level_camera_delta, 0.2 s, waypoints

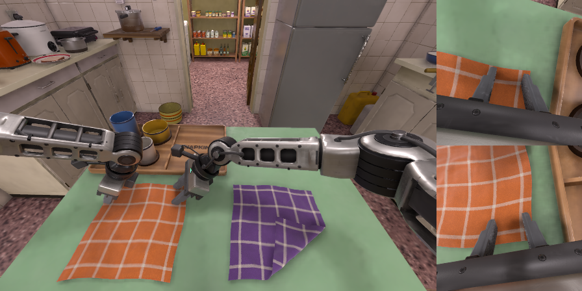R -121 436 278, -64 76 -7, -11 0 99, 42. L -314 436 281, -53 85 1, 2 0 100, 42. Base. Camera 452, 0 67 75, 100 0 0

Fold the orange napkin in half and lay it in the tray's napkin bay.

R500503500500500500500 L500503500500500499500 B500500500
